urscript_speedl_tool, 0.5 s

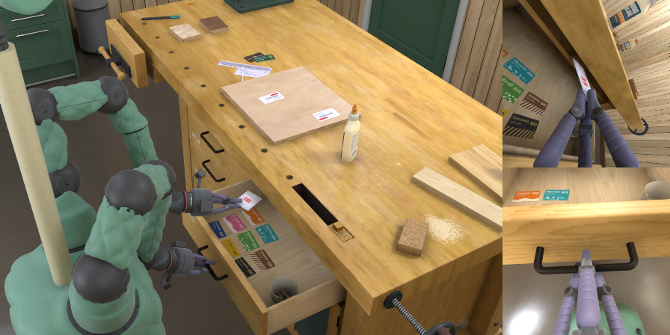R -125 1382 1250, 72 59 38, 67 -41 -62, 18. L -34 1197 1340, 94 24 26, 23 -97 5, 4. Camera 2038, 0 62 78, 100 -1 0

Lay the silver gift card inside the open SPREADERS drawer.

speedl(in_tool([0.000, 0.000, 0.000, 0.00, 0.00, 0.00]), a=5) # right
rq_move(255) # right
speedl(in_tool([0.005, -0.154, 0.164, 0.47, -0.25, 0.07]), a=5) # left
rq_move(254) # left
